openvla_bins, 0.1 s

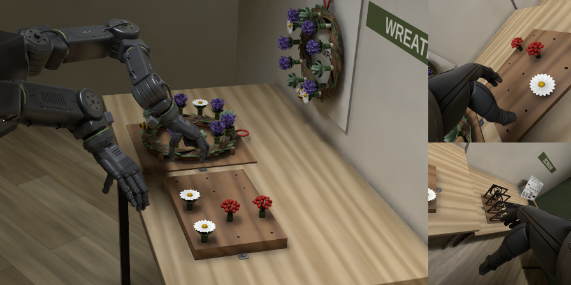R -183 111 1471, -3 90 44, 87 24 -43, 81, tips 13 -10 103, 18 89 104, 3 90 105, -11 90 102, -24 88 86. L -69 40 1839, -3 90 43, -100 0 -7, 62, tips 13 -2 104, 20 -76 105, 6 -76 105, -8 -34 56, -18 -33 49. Base. Camera 957, 3 -90 -44

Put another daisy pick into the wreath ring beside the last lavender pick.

128 128 128 128 128 128 255 128 128 128 128 128 128 128 128 128 128 128 128 128 128 128 129 135 122 128 122 125 195 128 128 128 128 128 128 128 128 128 128 128 128 128 128 128 128 128 128
